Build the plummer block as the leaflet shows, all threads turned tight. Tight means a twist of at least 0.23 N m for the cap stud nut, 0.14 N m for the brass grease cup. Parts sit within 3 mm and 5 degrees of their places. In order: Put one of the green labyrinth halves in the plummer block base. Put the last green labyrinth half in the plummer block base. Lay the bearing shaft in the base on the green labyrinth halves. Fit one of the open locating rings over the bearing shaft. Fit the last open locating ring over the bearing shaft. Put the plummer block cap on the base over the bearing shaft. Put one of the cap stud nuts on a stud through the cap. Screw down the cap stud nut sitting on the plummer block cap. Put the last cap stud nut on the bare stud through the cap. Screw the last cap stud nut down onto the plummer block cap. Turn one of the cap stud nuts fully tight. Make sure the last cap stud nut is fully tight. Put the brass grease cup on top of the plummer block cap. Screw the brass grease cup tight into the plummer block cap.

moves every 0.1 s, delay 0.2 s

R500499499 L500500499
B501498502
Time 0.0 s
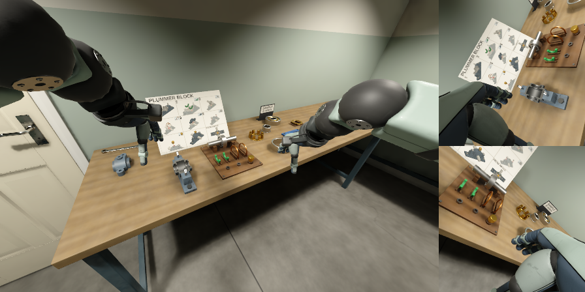C533 R552573345500600499499501600081t513490603i518589604m503590605r489590602e592527267 L458550328500600500503500400081t513510603i518411604m503411605r489410602e418516254 E499533

B505491507
R500500499 B511482515
B517473523
B522465530
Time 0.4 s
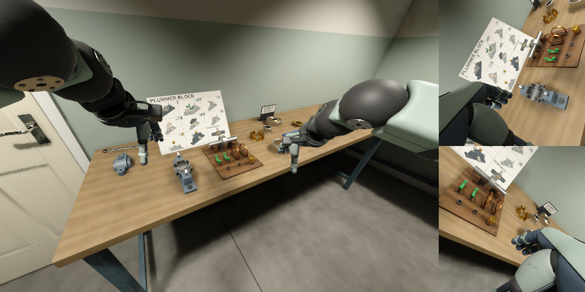C533 R553572345500600500499500600081t513490603i518589604m503590605r489590602e593527267 L458550328500600501503501400081t513510603i518411604m503411605r489410602e418516255 E499533

B527458535
B530452540
B534447545
B536444549
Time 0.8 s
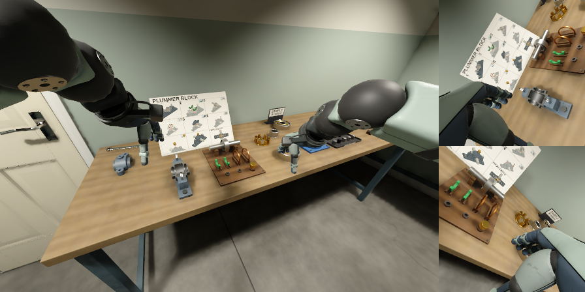C533 R553573345500600499499501600081t513490603i518589604m503590605r489590602e591528265 L458550328500600500502500400081t513510603i518411604m503411605r489410602e416516255 E499533

B538442550
B538441551
B538442550
B536444548
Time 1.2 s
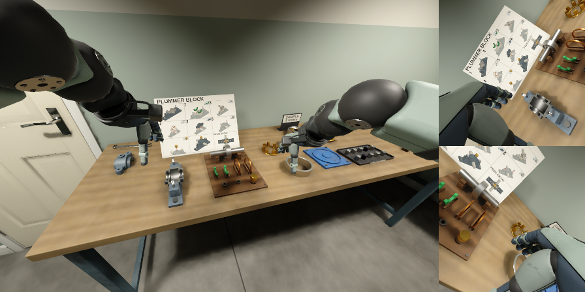C533 R552573345500600499499501600081t513490603i518589604m503590605r489590602e590527264 L458550328500600500503500400081t513510603i518411604m503411605r489410602e415516254 E499533

L498499498 B534447545
B531452541
B527458536
B522465530
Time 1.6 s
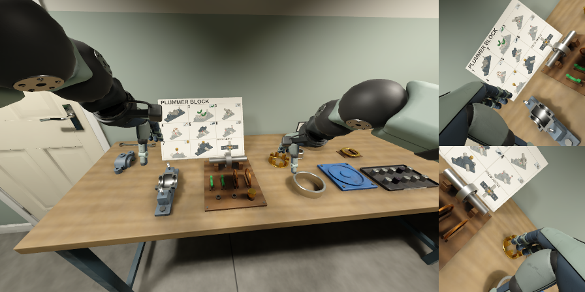C533 R552573345500600499499501600081t513490603i518589604m503590605r489590602e590527264 L458550328500600500503500400081t513510603i518411604m503411605r489410602e415516254 E499533

B517473523
B511481516
B506490508
hold
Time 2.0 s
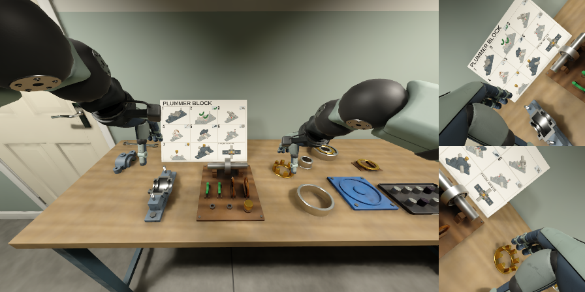C533 R552573344500600499499501600081t513490603i518589604m503590605r489590602e591527266 L457550328500600500503500400081t513510603i518411604m503411605r489410602e416516253 E499533

hold
hold
hold
hold
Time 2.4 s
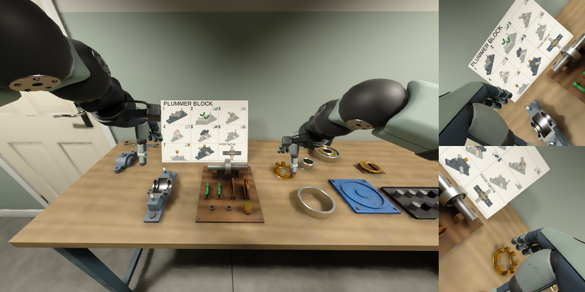C533 R552572344500600499499501600081t513490603i518589604m503590605r489590602e593527267 L458550328500600500503500400081t513510603i518411604m503411605r489410602e418516254 E499533

hold
hold
hold
hold
R500496499e499497501 L500496499e500496501
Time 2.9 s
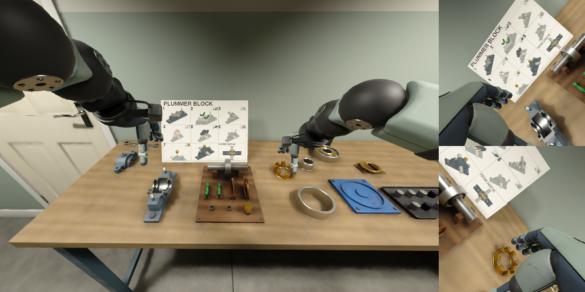C533 R552573345500600499499501600081t513490603i518589604m503590605r489590602e592527267 L458550328500600500503500400081t513510603i518411604m503411605r489410602e418516254 E499533

R500490499e499491501 L500490499e500491501
R500483499e499484501 L500483499e500484501
R500478499e499480501 L500478498e501480501
R499473499e498477500 L499473499e503477500
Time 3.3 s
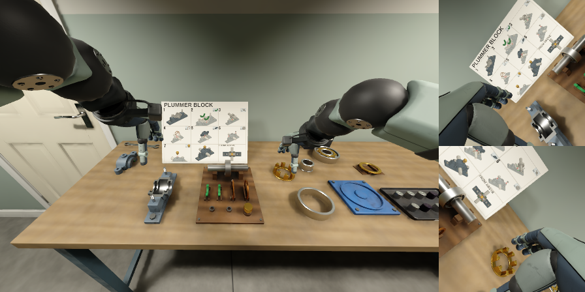C533 R552572344500600499499501600081t513490603i518589604m503590605r489590602e592528267 L458550328500600500503500400081t513510603i518411604m503411605r489410602e418517254 E499533

R499473499e498477500 L499474499e503477500
R500476499e499478501 L500477499e501478501
R500479499e500479501 L500479499e500479501
R500479499e500479501 L500478499e500479501
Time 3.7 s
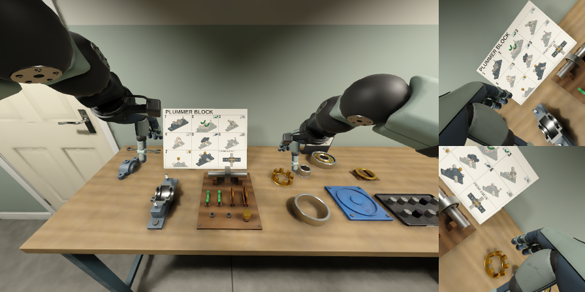C533 R552571345500600499499501600081t513490603i518589604m503590605r489590602e592528267 L458548328500600500503500400081t513510603i518411604m503411605r489410602e419517254 E499533

R500478498e499479501 L499478499e500479501
R499477498e499479501 L499478499e501479501
R499478499e499479501 L499478498e501479501
R500479499e499479501 L500478498e500479501
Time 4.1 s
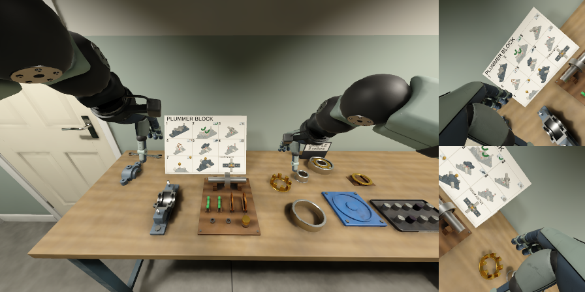C533 R552571344500600499499501600081t513490603i518589604m503590605r489590602e592528267 L458548328500600500503500400081t513510603i518411604m503411605r489410602e419517254 E499533

R500479499e500479501 L500479499e500479502
R500479499e500479501 L500480499e500479502
R500478499e500479501 L500479499e500479501
R500478498e500479501 L500478499e500479501
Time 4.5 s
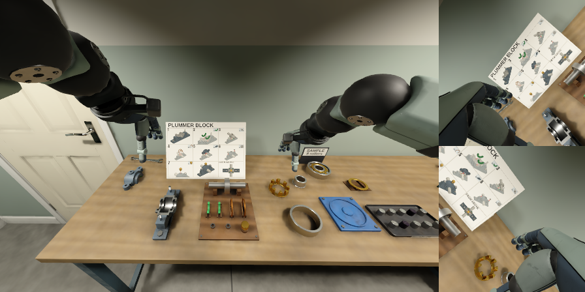C533 R552571345500600499499501600081t513490603i518589604m503590605r489590602e592527267 L458548328500600500503500400081t513510603i518411604m503411605r489410602e419516254 E499533

R499480498e500480502 L499480498e499479502
R499484499e501481503 L499484498e497480502
R500491499e501487502 L500491499e497487502
R500496499e500495501
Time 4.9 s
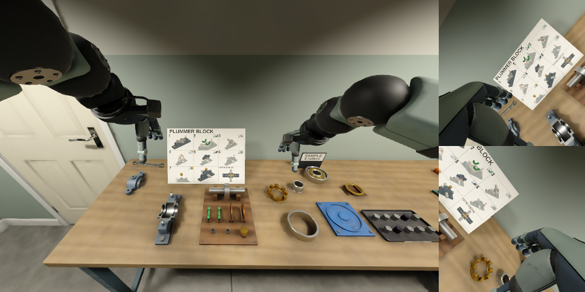C533 R552572344500600499499501600081t513490603i518589604m503590605r489590602e592528267 L458549328500600500503500400081t513510603i518411604m503411605r489410602e419517254 E499533

R500499499
hold
L499498498
hold
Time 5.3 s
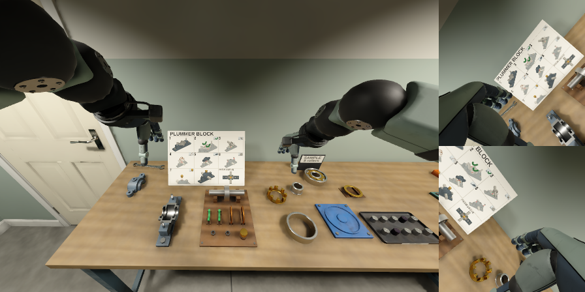C533 R552573345500600499499501600081t513490603i518589604m503590605r489590602e593527267 L458550328500600500503500400081t513510603i518411604m503411605r489410602e418516254 E499533

E504505
E520525
E541552
E557572
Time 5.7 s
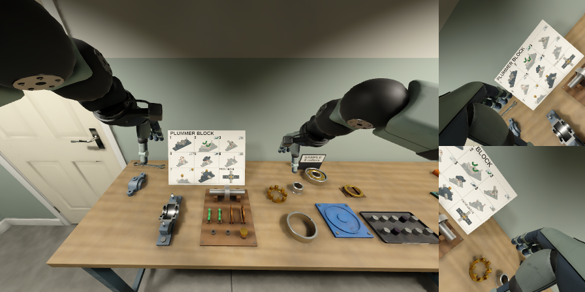C534 R553572344500600499500501600081t513490603i518589604m503590605r489590602e593527267 L459550328500600500502500400081t513510603i518411604m503411605r489410602e418516255 E500533

E556570
E538549
hold
hold
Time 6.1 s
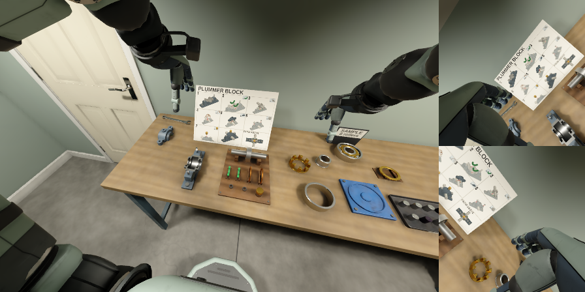C549 R576568333500600499521501598081t513490603i518589604m503590605r489590602e598523248 L480545337500600500481500402081t513510603i518411604m503411605r489410602e425511274 E512548

hold
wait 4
Li499500500m500507500r500502500
Li497500500m500525495r500521501
Li496500500m501545478r501546487
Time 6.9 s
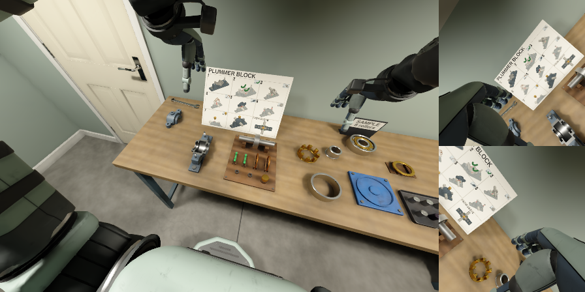C552 R580567330500600499525501597081t513490603i518589604m503590605r489590602e598522245 L484544338500600500477500403081t513510603i518411604m503411605r489410602e427510277 E514552

Li496500500m502545461r502551465
Lm501528463r502536454
Lm500510480
Lm501502492r501502484
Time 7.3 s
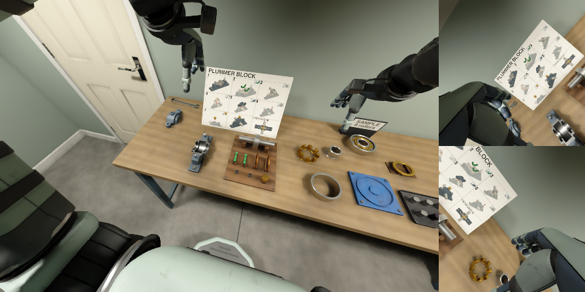C552 R580567330500600499525501597081t513490603i518589604m503590605r489590602e598522245 L484544338500600500477500403066t513510603i514411604m504453586r490453591e427510277 E514552

Lm500500497r500500495
R501499498 L501502499t500498501i500502501
R507499493 L504511500t500495501i500506501
R516500487 L509523502t500492501i500505501
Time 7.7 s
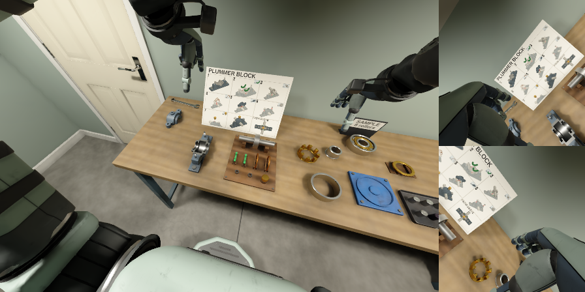C552 R580567330500600499525501597081t513490603i518589604m503590605r489590602e598522245 L484544338500600500477500403060t513511603i513412604m505463564r492467556e427510277 E514552

R526500481 L515537504t500490501i500505500
R533499476 L519547505i500505500
R536499474 L521551506t500498501i500505501m500500499
R536500473 L521551506t500487502i500518501m500500497r500500498
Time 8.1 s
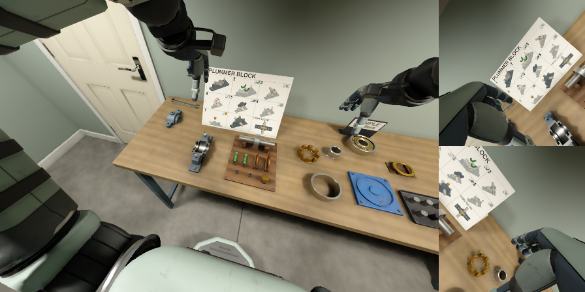C552 R586567325500600499525501597081t513490603i518589604m503590605r489590602e603524240 L488554340500600500477500403051t513504604i513418605m505463563r492467556e427512281 E514552

R536499474 L520552506500501499500t500504499i500501500m500501500r500499500e514513528
R534499475 L519552506t500502499m500500501e517515529
R527499480 L519552506r500500501e521516528
R518499485 L519552506e525517527
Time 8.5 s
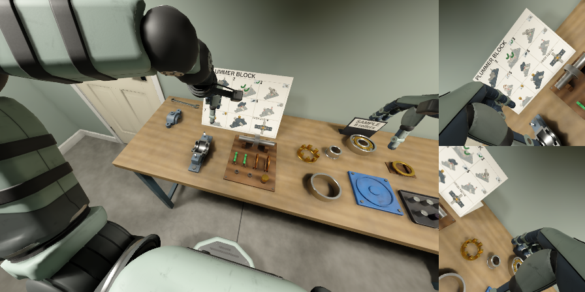C552 R601567315499600500524501597081t513490603i518589604m503590605r489590602e610530229 L497576343500600500476500403036t513495607i513431607m505463561r491466555e431517292 E514552

R508499492 L520551506t500500499i500499500
L520551506t500488501i500514500m500500498r500500498
L519552506t500501500i500499500m500500499r500500499
R498499499 L519552506499501500500t500499500i500499500r501500500
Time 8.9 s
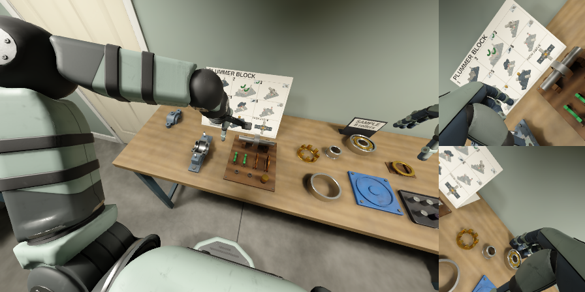C552 R610567309499600499524501597081t513490603i518589604m503590605r489590602e613535224 L505598346500600500476500403045t513500605i513423606m505463563r492466556e440524303 E514552

L518552506t500504499i500492499m500500501r500500501
L516549505e526532520
L510541503501500499500
L504529501
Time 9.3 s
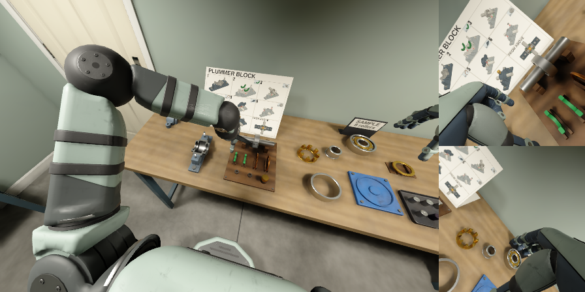C552 R610567309500600499525501597081t513490603i518589604m503590605r489590602e613535224 L514620349499600499475499403042t513498605i513424606m505463562r492466555e454534312 E514552

L500515499
hold
hold
hold
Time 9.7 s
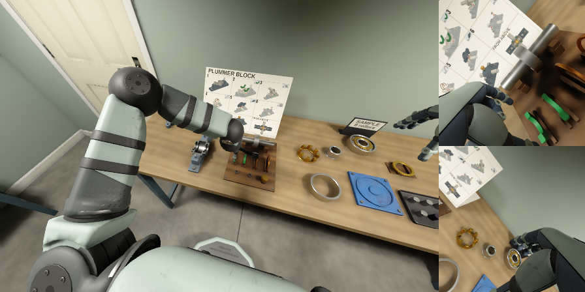C552 R610567309500600499525501597081t513490603i518589604m503590605r489590602e613535223 L517633350500600500475500403043t513499605i513422605m505463562r492466555e459543316 E514552

hold
hold
R498499499 L498498500
L497498499
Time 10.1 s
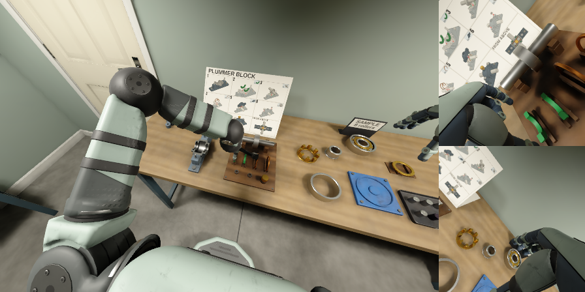C552 R610567309500600499524501597081t513490603i518589604m503590605r489590602e613535224 L517633350500600500475500403043t513499605i513422605m505463562r492466555e459543317 E514552

R498498498
R498498499
hold
hold
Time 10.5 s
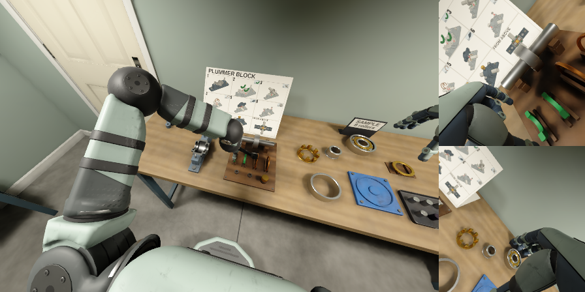C552 R610567308500600499525501597081t513490603i518589604m503590605r489590602e613535224 L517633350500600500475500403043t513499605i513422605m505463562r492466555e459542317 E514552

L499503500
L499508499
L499513499
L500517499500499500500
L499517499
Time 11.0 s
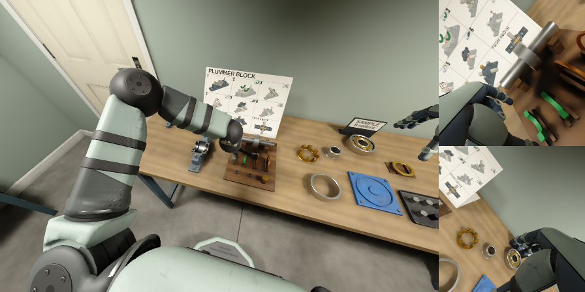C552 R610567309500600499525501597081t513490603i518589604m503590605r489590602e613535224 L517635350500600500475500403043t513499605i513422605m505463562r492466555e459543317 E514552

L499513499
L499507499
hold
hold
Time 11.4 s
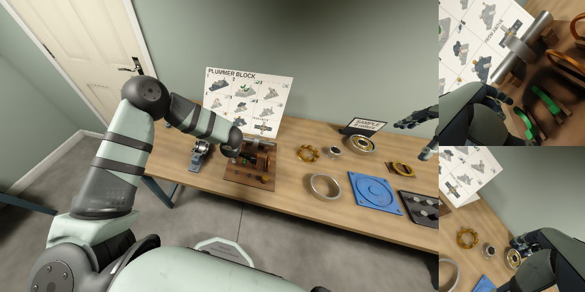C552 R610567309500600499525501597081t513490603i518589604m503590605r489590602e613534224 L517641350500600500476500403043t513499605i513422605m505463562r492466555e461547318 E514552

Lt500499500i500503500
Lt500496500i500506500
Li500506500
Lt500496500i500506500
Lt500497500i500506500
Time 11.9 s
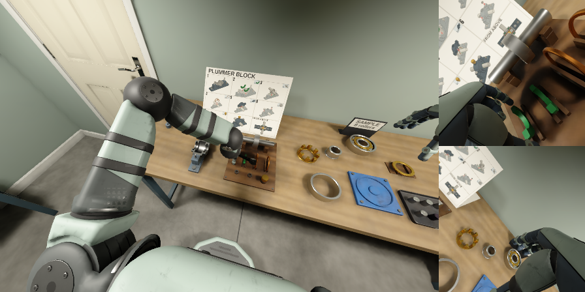C552 R610567309500600499524501597081t513490603i518589604m503590605r489590602e613535224 L517642350500600500475500403041t513498605i513425605m505463562r492466555e462548319 E514552

Lt500497500i500506500
Lt500497500i500505500
Lt500498500i500503500
Lt500493500i500507500m500500498r500500498
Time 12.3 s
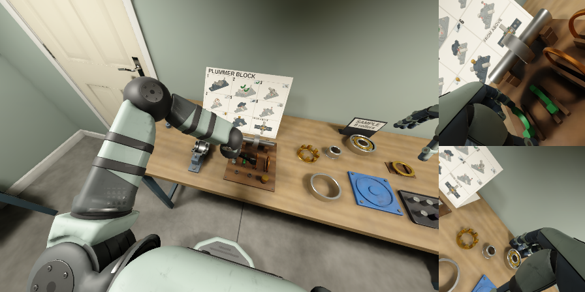C552 R610567309500600499525501597081t513490603i518589604m503590605r489590602e613535224 L517642350500600500476500403034t513494605i513432605m505463562r492466555e462548319 E514552

Lt501488499i501511499m500500497
Lr500500497
Lt500487499i501512498m500500497
Lr500500498
Lm500500497r500500498
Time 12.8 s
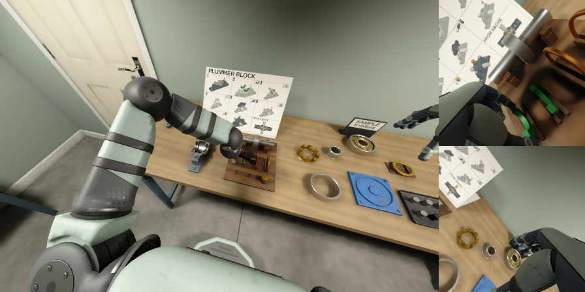C552 R610567309500600499525501597081t513490603i518589604m503590605r489590602e613535224 L517642350500600500476500403032t513493604i513433605m505463560r492466553e462548319 E514552

Lr500500498
L499497500
L499489500m501500498r500500498
L497478500
L490468501
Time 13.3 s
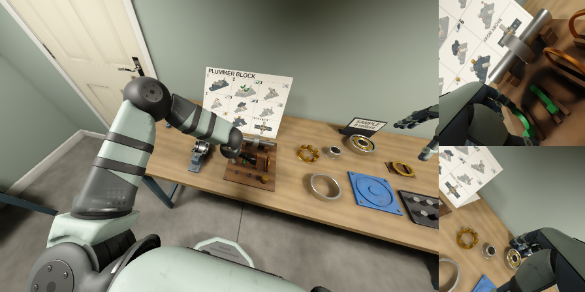C552 R610567309500600499525501597081t513490603i518589604m503590605r489590602e613534224 L517642350500600500475500403032t512493604i512433605m505463557r492466551e462548319 E514552

R498499498 L481464504m500500498r500499498
L468473508e463486495
L458485511e455496498
L453495513
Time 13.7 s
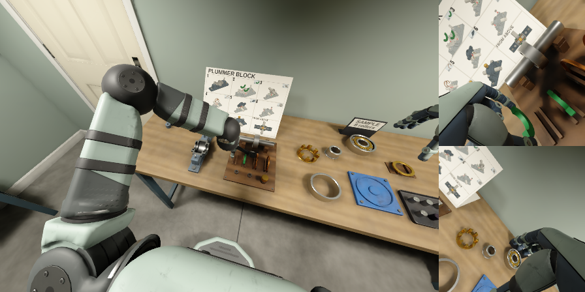C552 R610567308500600499524501597081t513490603i518589604m503590605r489590602e613535224 L513630351500600500476500403032t512493604i512433605m506463555r492466549e455540316 E514552

L453498513m500499499r500499499
L452499512
L453499512
L453499513
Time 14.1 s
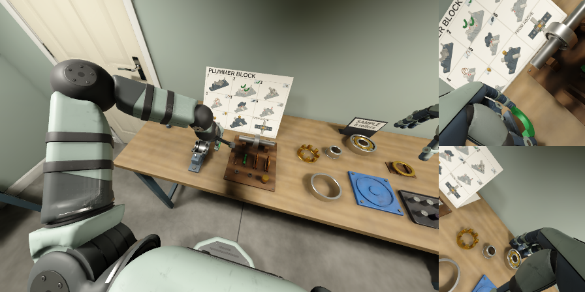C552 R610567309500600499524501597081t513490603i518589604m503590605r489590602e613534224 L498626355500600500476500403032t512493604i512433605m506463554r492465547e436539314 E514552

L455500512
L464503509
L476505506
L489503503
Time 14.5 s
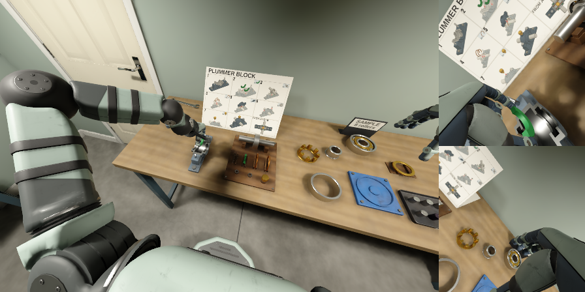C552 R610567308500600499524501597081t513490603i518589604m503590605r489590602e613534224 L476626361500600500476500403033t512493604i512433605m506462553r492464547e418541309 E514552

hold
L500499499500501500500
hold
hold
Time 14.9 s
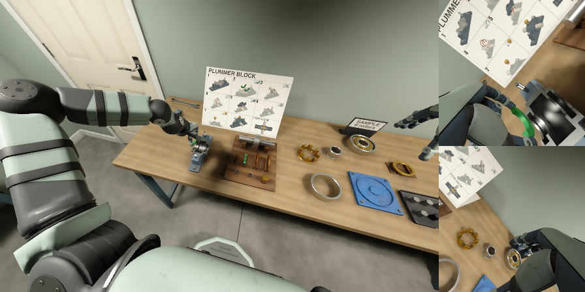C552 R610567309500600499525501597081t513490603i518589604m503590605r489590602e613534224 L470628363500600500476500403033t512493604i512433605m506462553r492464547e414543308 E514552

L499503498
L500507498
L500512498
L500515499e500511506
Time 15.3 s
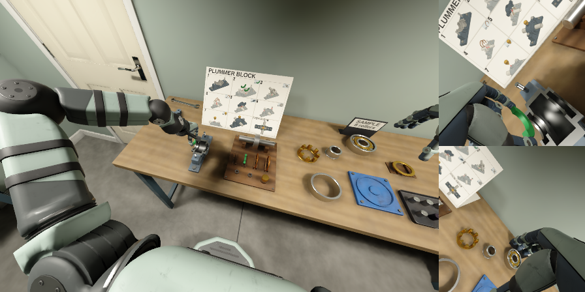C552 R610567309500600499525501597081t513490603i518589604m503590605r489590602e613534224 L470628363500600500475500403033t512493604i512433605m506462553r492464547e413543308 E514552

L500515499
L499512499t501491499i501509499
L499506499t500497500i500503500
Lt500501500i500499500
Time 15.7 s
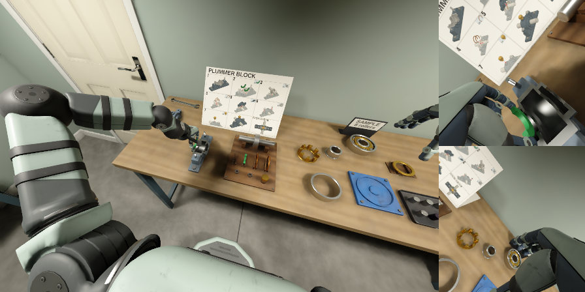C552 R610567309500600499525501597081t513490603i518589604m503590605r489590602e613534224 L470634362500600499475499403033t512493604i512433605m506462553r492464547e413547310 E514552

hold
Lt500501500i500499500
Li500499500
Lt500503500i500497500
Lt500504500i500494500m500501503r500501502
Lm500501506r500502505
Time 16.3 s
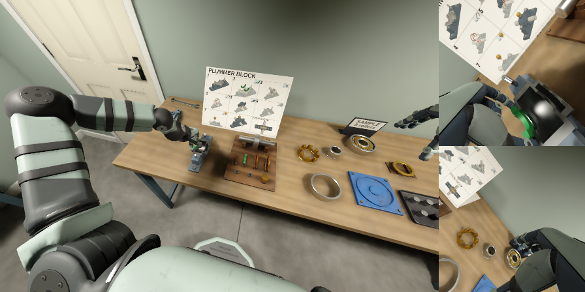C552 R610567308500600499525501597081t513490603i518589604m503590605r489590602e613534224 L470636362500600499475499403036t512495604i512431605m506462553r492464547e414548310 E514552

Lt500501500m500502506r500502505
Lt500499500m500501506r500501505
Lr500500504
Lm500500503r500500503
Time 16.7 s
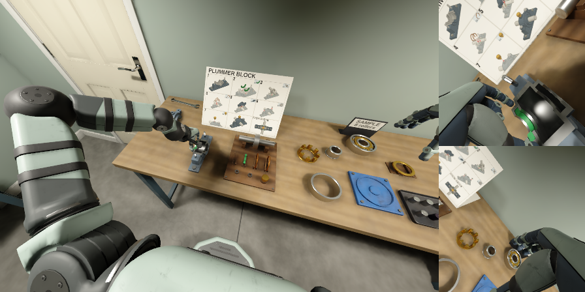C552 R610567308500600499525501597081t513490603i518589604m503590605r489590602e613534224 L470636362500600499475499403041t512498604i512426605m506463557r492466550e414548310 E514552

Lr500500502
hold
Lr500500501
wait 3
L500500498
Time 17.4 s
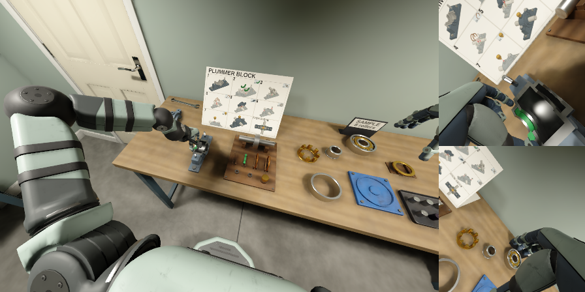C552 R610567308500600499525501597081t513490603i518589604m503590605r489590602e613534224 L470636362500600500475499403040t512497604i512425605m506464562r492466555e414548310 E514552

hold
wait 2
L500489499
L505478498t500501500i500498500
L522477493t500502500i500497500
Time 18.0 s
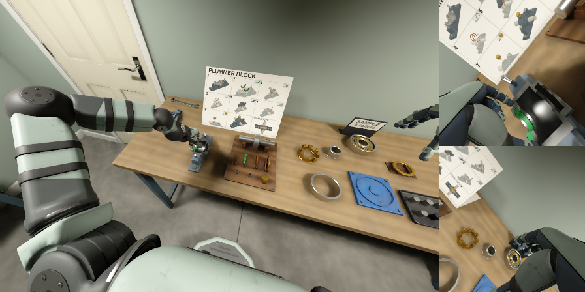C552 R610567308500600499525501597081t513490603i518589604m503590605r489590602e613534224 L470636362500600499475499403040t512497604i512425605m506464562r492466555e414548310 E514552

L540484487
L551492484
L553497484e550492514
L553499484e551496512
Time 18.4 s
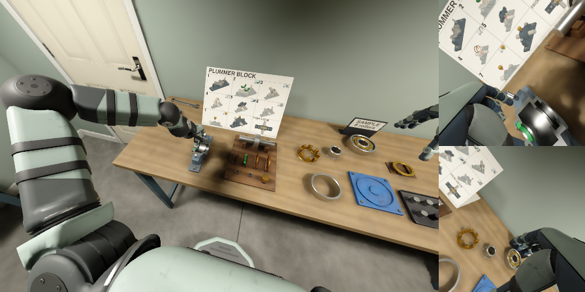C552 R610566309500600499525501597081t513490603i518589604m503590605r489590602e614534224 L479628360500600500475500403042t512498604i512423605m506464562r492466555e421542311 E514552

L552500484
L551500484
L552500484
L552502484
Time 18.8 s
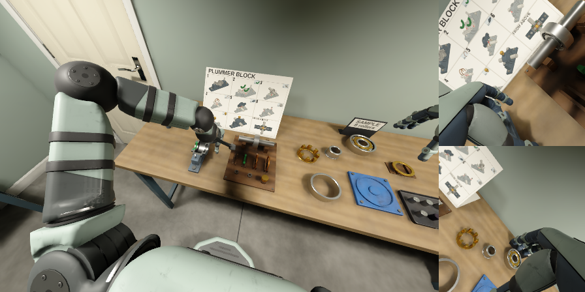C552 R610567308500600499525501597081t513490603i518589604m503590605r489590602e613535224 L501628354500600500475500403043t512499604i512422605m506464562r492466555e442539315 E514552

L549505485
L533511489
L516516494
L504512498
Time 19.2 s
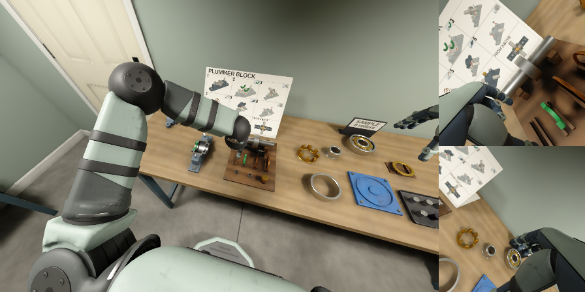C552 R610567308500600499525501597081t513490603i518589604m503590605r489590602e613535224 L523629348500600500475500403043t512499604i512422605m506464562r492466555e464540314 E514552

hold
hold
hold
L499505500
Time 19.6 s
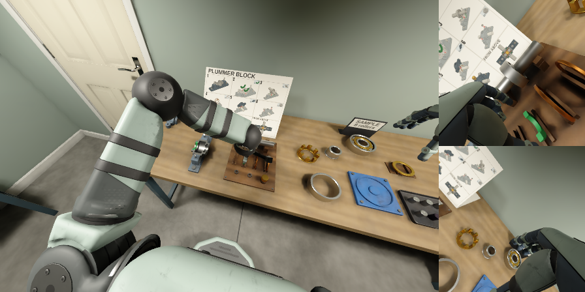C552 R609567309500600499524501597081t513490603i518589604m503590605r489590602e613534224 L528634346500600500475500403043t512499604i512422605m506464562r492466555e470543314 E514552

L499510500e501511505
L498515500
L498516500500499499500
L498514500
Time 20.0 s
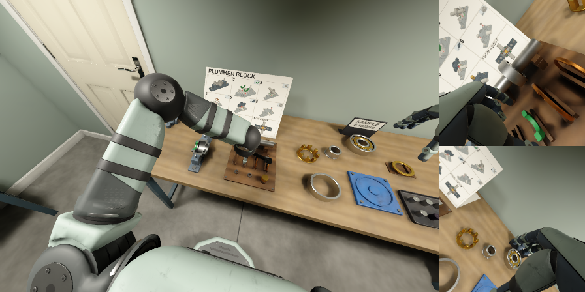C552 R610567309500600499525501597081t513490603i518589604m503590605r489590602e613535224 L528636347500600500475500403043t512499604i512422605m506464562r492466555e470545315 E514552

L499510499
hold
L499501499
hold
